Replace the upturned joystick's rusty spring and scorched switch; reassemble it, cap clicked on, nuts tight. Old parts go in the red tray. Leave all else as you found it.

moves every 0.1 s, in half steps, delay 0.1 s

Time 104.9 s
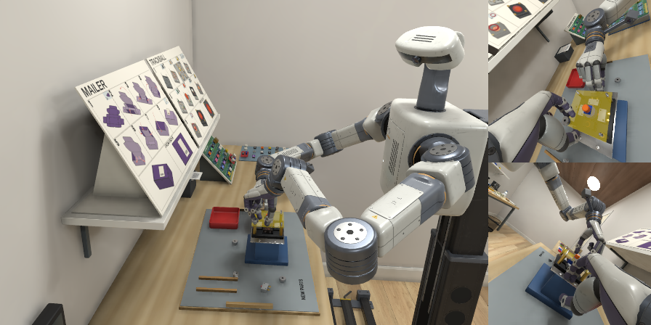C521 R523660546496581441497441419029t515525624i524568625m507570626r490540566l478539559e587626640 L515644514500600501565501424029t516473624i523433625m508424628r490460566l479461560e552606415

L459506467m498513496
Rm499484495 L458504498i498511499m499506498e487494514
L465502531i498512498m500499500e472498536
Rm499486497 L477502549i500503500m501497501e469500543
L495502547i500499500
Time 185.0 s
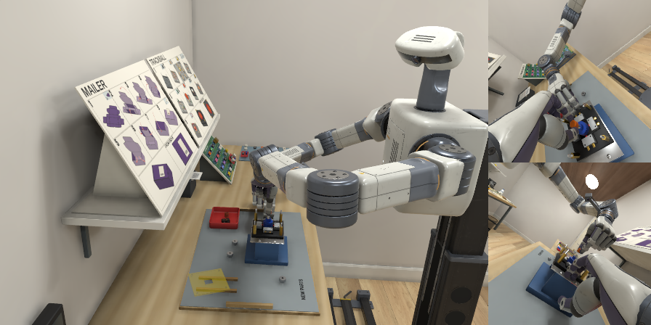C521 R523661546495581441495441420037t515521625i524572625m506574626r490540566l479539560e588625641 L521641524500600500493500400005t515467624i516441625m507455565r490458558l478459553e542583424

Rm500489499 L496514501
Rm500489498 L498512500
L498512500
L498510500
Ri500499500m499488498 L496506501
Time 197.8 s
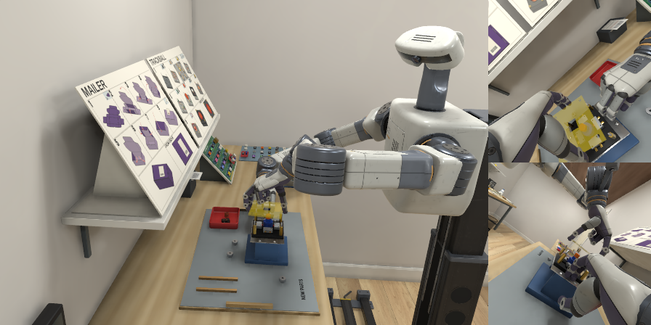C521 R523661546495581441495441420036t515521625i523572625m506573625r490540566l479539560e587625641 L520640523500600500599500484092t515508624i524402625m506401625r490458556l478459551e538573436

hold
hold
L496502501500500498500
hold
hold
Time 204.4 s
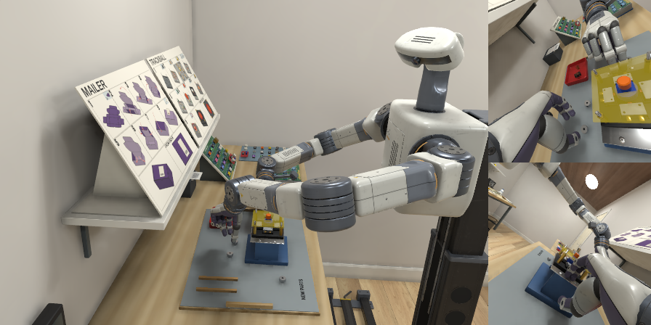C521 R523661546495581441495441420037t515521625i523572625m507573626r490540566l479539560e587625642 L493659515500600500543500410030t515476624i524431625m506431625r490460566l479461560e542587426

L496526501
L496524501
L498516500
L498508500
Rm499484496
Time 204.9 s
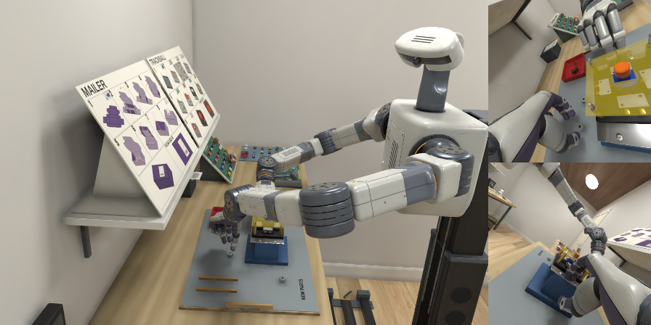C521 R523661546495581441495441420036t515521625i523572625m507573626r490540566l479539560e587625642 L493666515500600500543500410030t515476624i524431625m506431625r490460566l479461560e541590427

hold
hold
L498512500
L498524500
Rm500484495 L498532500
L497530503
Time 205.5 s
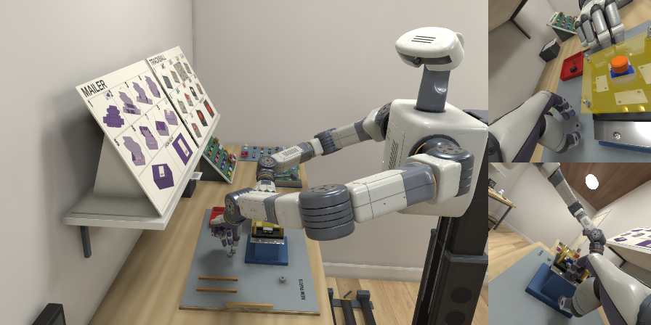C521 R523661546495581441495441420036t515521625i523572625m506572625r490540566l479539560e587625642 L493669515500600500543500410030t515476624i524431625m506431625r490460566l479461560e541591427

L499528502
Rm499485496 L498522500
L498516500
L496510501e499500504
L496506501e499494502
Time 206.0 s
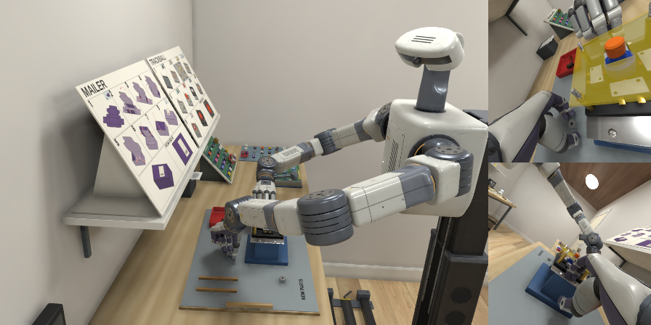C521 R523661546495581441495441420036t515521625i523572625m506572625r490540566l479539560e587625641 L493674515500600500543500410030t515476624i524431625m506431625r490460566l479461560e541595428

hold
hold
hold
hold
Lt500495500i500505500m500505500
hold
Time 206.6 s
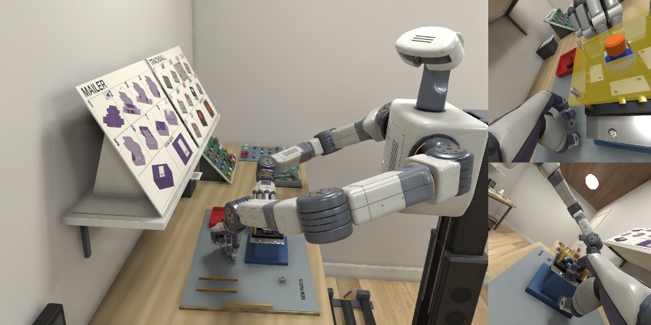C521 R523661546495581441495441420036t515521625i523572625m506572625r490540566l479539560e587625641 L493674515500600500543500410030t515476624i524431625m506431625r490460566l479461560e541594428

Lt500495500i500506500m500506500
Rm500485497 Lt500496500i500506500m500505500
Lt500496500i500506500m500505500
Lt500496500i500506500m500506500
Lt500501500i500501500m500506500
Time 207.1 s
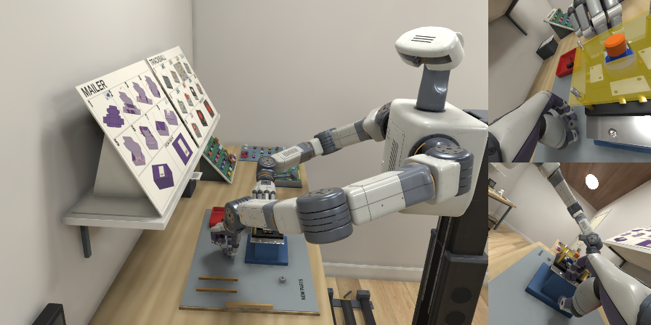C521 R523661546495581441495441420037t515521625i523572625m507573625r490540566l479539560e587625641 L493674515500600500543500410015t515469625i524440626m506439626r490460566l479461560e541594428

Lt500495499i499502499m500501499r500500499
Lt501490497i499504498m500502498r500500497l500500498
Lt501489497l501500497
Lm500503498r500500497
Lt500492498r500500497l501499497
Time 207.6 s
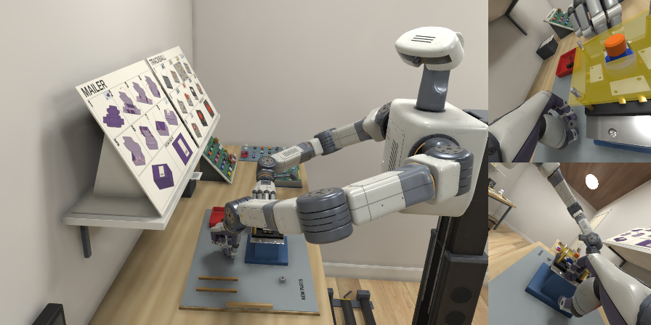C521 R523661546495581441495441420037t515521625i523572625m507573625r490540566l479539560e587625641 L493674515500600500543500410013t515468624i524441626m506440626r490460564l479461558e541594428

Li499505498m500504498r500500497
Lr500500497l500500498
Lt501491498r500500497l500500498
L498500500i499505499l500500498
L498486500t501490497r500499498l500499498
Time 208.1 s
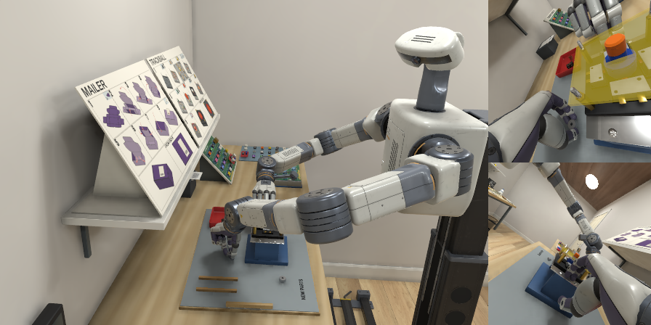C521 R523661546495581441495441420037t515521625i523572625m507573625r490540566l479539560e587625641 L493674515500600500543500410013t515468624i524441625m506440625r490460559l479460554e541594428

L498468500500496500500r500499498l500499498
L499444502500478500500e504468484
L502426501500458500500i499506498m500505498r499499499l500499499e509466477
L511410501500446500500t501490497e509464479
Rm499484496 L518400500500442500500t501489497i499507498r500498499e508458482
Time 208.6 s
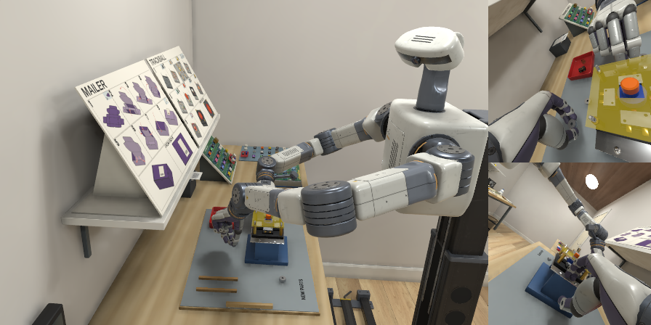C521 R523661546495581441495441420037t515521625i523572625m507573625r490540566l479539560e587625641 L494661515500600500560500420013t515468624i524441626m507440625r490459557l478459551e542589425

L529400501500442500500i499506498e504456493
L542410502500442498500e500458502
L554428503500442498500e496466509
L560454502500442498500e491470521
L550492502500442498500
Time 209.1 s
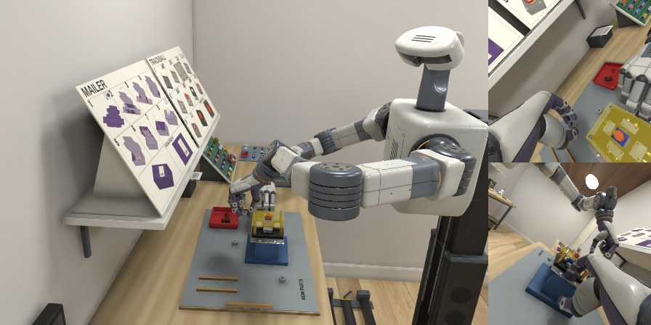C521 R523661546495581441495441420036t515521625i523572625m506573625r490540566l479539560e587625641 L505638515499600500592501461012t515468624i524441626m507440625r490457556l478459551e543578423

L532520503500444498500
L513524503500462498500
L502514501
hold
hold
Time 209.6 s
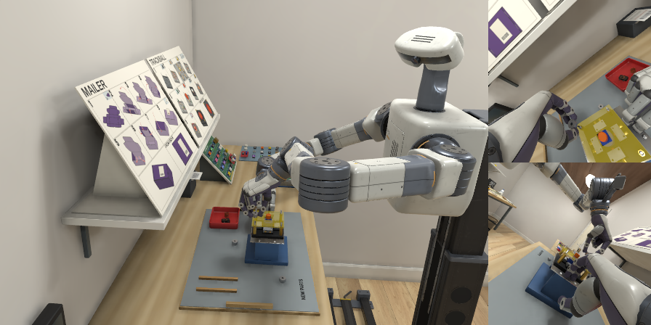C521 R523661546495581441495441420036t515521625i523572625m506573625r490540566l479539560e587625641 L511639515499600501600501493012t515468624i524441626m507440625r490457556l478459551e540579430

hold
Rm499484497
hold
L497504503500500498500
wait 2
Rm500484496
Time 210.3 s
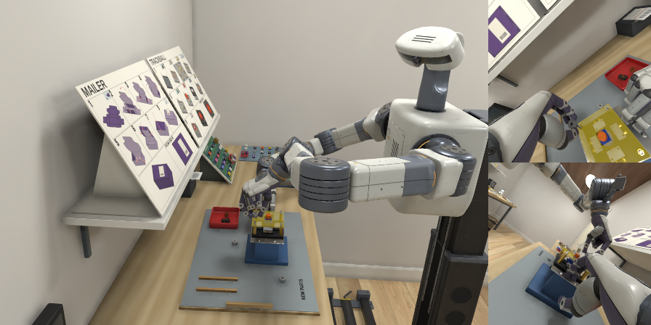C521 R523661546495581441495441420036t515521625i523572625m506572626r490540566l479539560e587625641 L511640515500600500600500493012t515468624i524441626m507440625r490457556l478459551e539579431

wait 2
L496508501
L497512503
L497516503
L496516501
Rm500485496 L496516501
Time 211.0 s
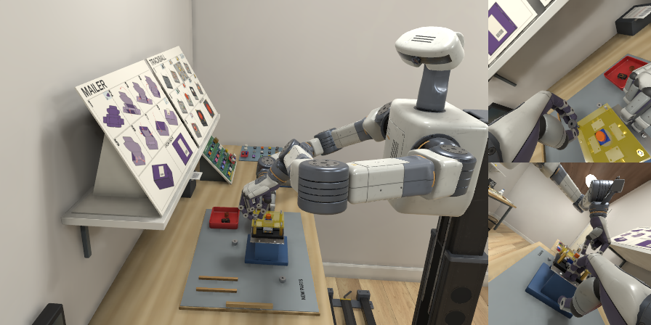C521 R523661546495581441495441420036t515521625i523572625m506572625r490540566l479539560e587625641 L511642515500600500600500493012t515468624i524441626m507440625r490457556l478459551e539580431

L496512501
L498510500
L498508500500506500500
L498508500500542500500e516494465
L498504500500580500500e531490441
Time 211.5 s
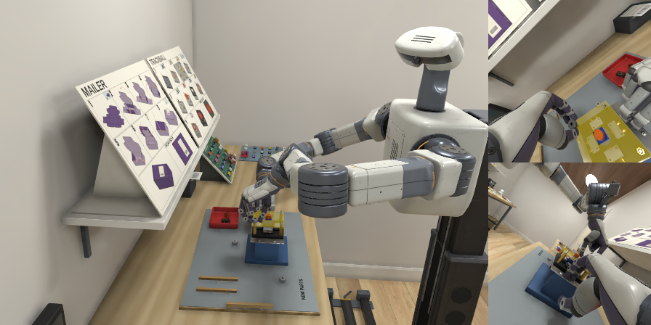C521 R523661546495581441495441420036t515521625i523572625m507572625r490540566l479539560e587625641 L511645515500600500599500488012t515468624i524441626m507440625r490457556l478459551e539581431

L498504500500596500500
L498504500500592500500e528478454
L498504500500584498500
L500504500500576498500
L498504500502570500500
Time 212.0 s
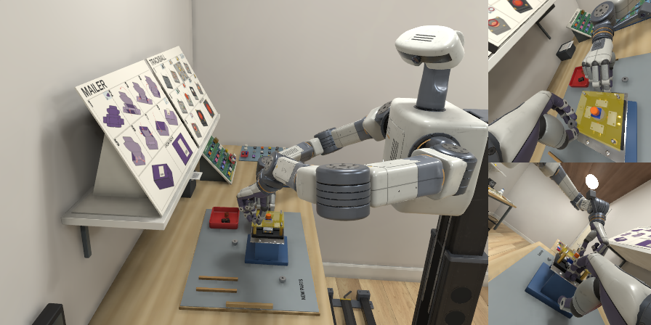C521 R523661546495581441495441420036t515521625i523572625m507572625r490540566l479539560e587624641 L511645515500600499561499421012t516467624i524441626m507440625r490457556l478459551e546576419

L498502500502554500500
L498502500502526500500e501500498
hold
L499502502
hold
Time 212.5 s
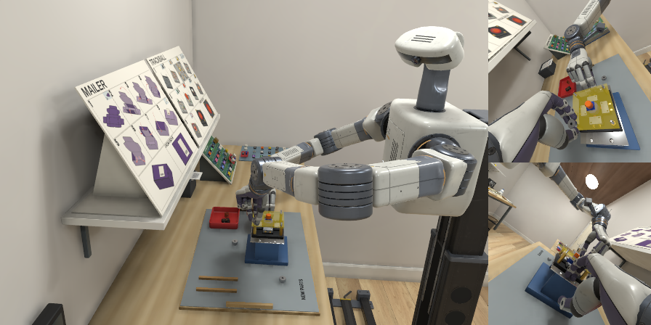C521 R523661546495581441495441420037t515521625i523572625m507573625r490540566l479539560e587625641 L511645515500600500534500406012t516467624i524441626m507440625r490457556l478459551e547576418

Lt501492498i499505499m499504499
L498504500t500497499i500502499m500501499
L498504500500496500500t500501500i500499500m500499500
L498504500500482498500t500503500i500497500m501497500
L498504500500468498500t500505500i500495500m500495500
L496502501498454500500t500505500i499493500m500494500r500500503l500501501
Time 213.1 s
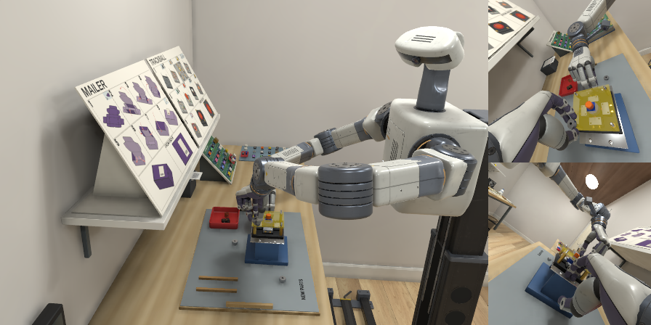C521 R523661546495581441495441420036t515521625i523572625m507572625r490540566l479539560e587625641 L511645515500600500542500409017t515470624i524438626m507437625r490457556l478459551e547576418

L493500498498450500500t500502500i499495500r500501504l501502505
Rm499485497 L479500482500466500500i500498500m500498500r500502507l500501504
L467502467r499501504l500501503
L486502466m500501500r499500503l500500502
Rm499484496 L518502481r500500502e514494482
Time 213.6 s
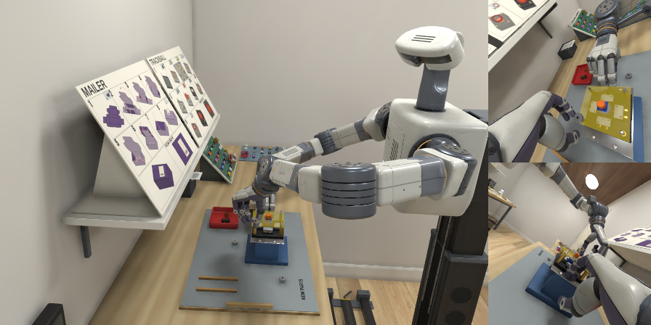C521 R523661546495581441495441420037t515521625i523572625m506573625r490540566l479539560e587625641 L507645510500600500565500424025t515473624i524433626m507433625r490459563l478460556e548575417

L534502506500500500500r500500502l500500502
L537502524
L548504536i501506499r500501501l500500502
L549504533i501513498r500501501
R499522502506502499500 L526504539i499513497l501500501
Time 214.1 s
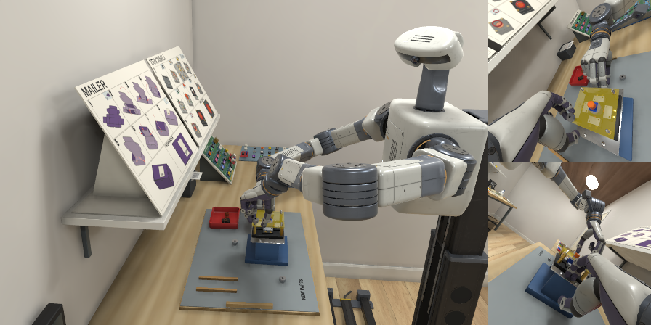C521 R523661546496580441495441420036t515521625i523572625m506572625r490540566l479539560e587625641 L514645512499600500566501425031t515473624i525425627m505429627r490459565l478461558e548575416

L492504541i499503499m501513497r500500501
R499522502 L461502532i500498500m500508497
Rm500485497 L451504520i500497501m500501499
L456502498m500499501e496492509
Rm500485497 L467500483m500498501
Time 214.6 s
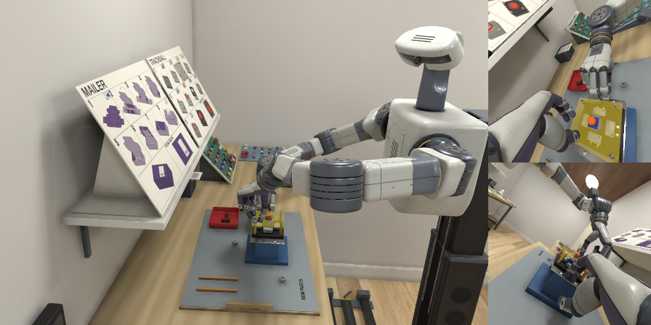C521 R523661546495581441495441420036t515521625i523572625m506572625r490540566l479539560e587625641 L511645520500600500565500424025t517474625i524434625m507435624r490460566l479461559e543575423

L461500477t496498499
L456504474t491497499
L470504460t488494499
Rm500484496 L496502451t487486498
L527502460t497495499
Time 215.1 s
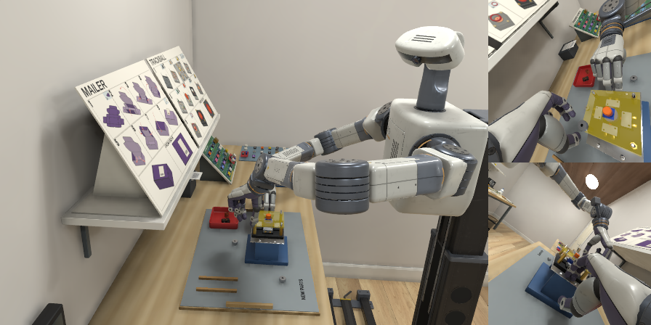C521 R523661546495581441495441420036t515521625i523572625m506572625r490540566l479539560e587625641 L505645513500600500566500424026t514475624i524433625m507433625r490460566l479461559e545574420

L538500478t501500500
L536502505t503501501
Rm500485496 L535504524t502501501
L546504536i501505499e488496517
Rm499486497 L552504535i501511498
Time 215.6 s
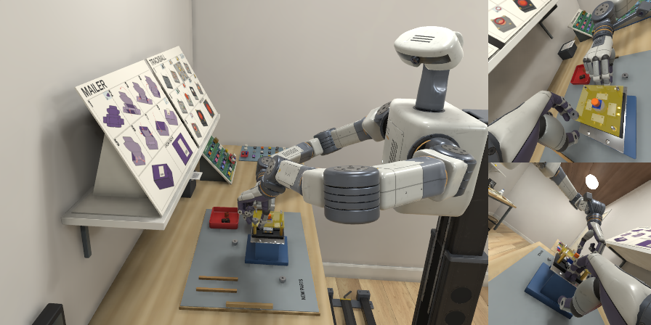C521 R523661546495580441495441420036t515521625i523572625m507572625r490540566l479539560e587625641 L513645511499600500566501425030t514473625i523423627m506433625r490460566l479461559e549575414

L528504538i500513498
L491504539i500504499m501513497
L461504532i500499500
L453504520i500497501m500501500
L459502500
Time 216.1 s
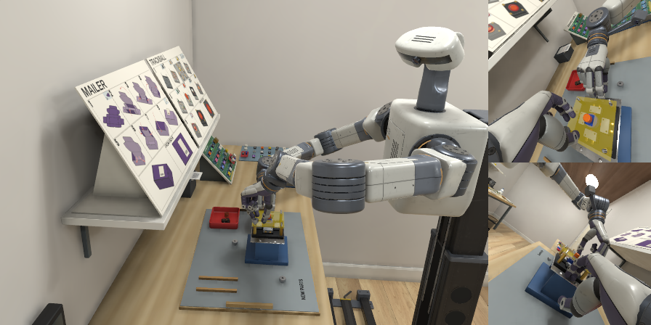C521 R523661546495581441495441420037t515521625i523572625m507573625r490540566l479539560e587625641 L513645520500600500565500424023t514473625i524435625m507435625r490460566l479461559e544575422

L465500484m500499500
L459500477t497497499
L454502474t492496499e507492488
L472502462t489492498
Rm500484497 L501502454t490486497
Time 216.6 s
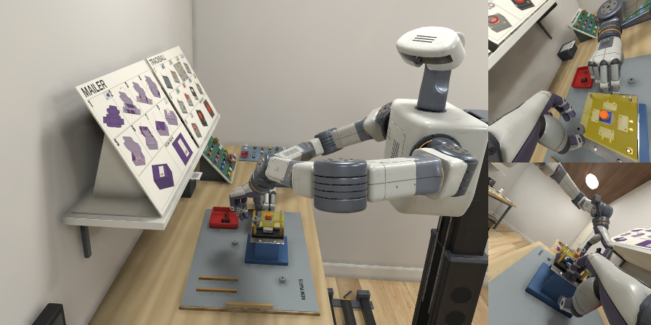C521 R523661546495581441495441419036t515521625i523572625m506573625r490540566l479539560e587625641 L505645516500600500565500424031t517479625i524433626m507434625r490460566l479461559e544575422

L528504462t498496499
L536500479t501500501
L536500503t502502501
L535502524
L548504536t501501500i501505499
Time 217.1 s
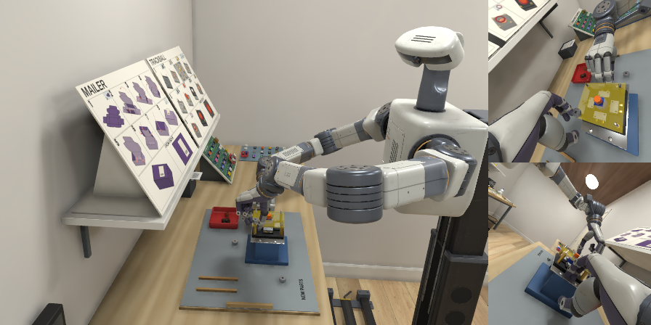C521 R523661546495581441495441420036t515521625i523572625m507572625r490540566l479539560e587625641 L511645509499600500566501425028t514473624i522426627m507434625r490460566l479461559e550575414

Rm498486497 L551504533i501512498
L526504539i500512498e479496532
L489504540i500503499m500513497
L459502533i500499500
Rm500485496 L453504518i500497501m500501500
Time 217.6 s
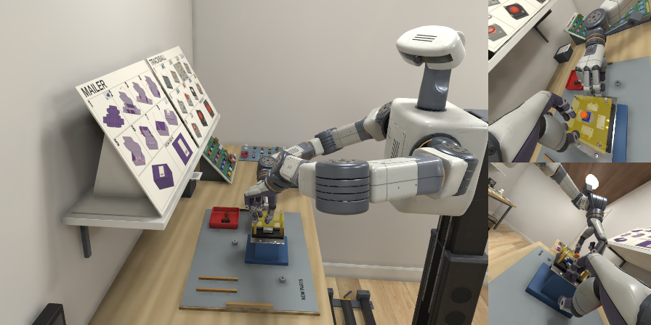C521 R523661546495581441495441420036t515521625i523572625m506572625r490540566l479539560e587625641 L516645519500600500565500424024t515473624i524436625m506434625r490460566l479461559e545575420

L458502498m500499501
L465502484
L459502477
L457504478t492496499m500499500
L489504480t489492499
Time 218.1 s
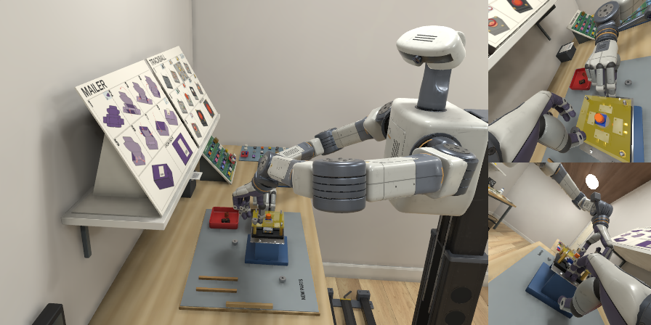C521 R523661546495581441495441420036t515521625i523572625m505573625r490540566l479539560e587625641 L507645517501600500565500424035t525483626i524433626m506434626r490460566l479461559e544575422

L530502488t490485498e514494480
R499522504 L536502497t495491498
L516500500t498495499
Lt502502501
Lt504504501
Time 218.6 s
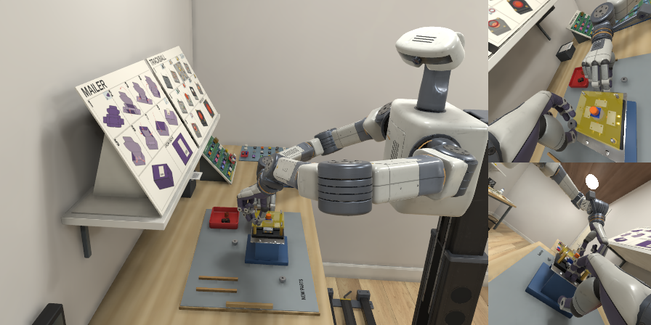C521 R523661546495581441495441420036t515521625i523572625m506572625r490540566l479539560e587625641 L511645515500600500565500424021t511469623i524433626m506433625r490460566l479461559e546574419

hold
L487502491
Rm500486497 L470502472
L475504465500498500500
L506504474
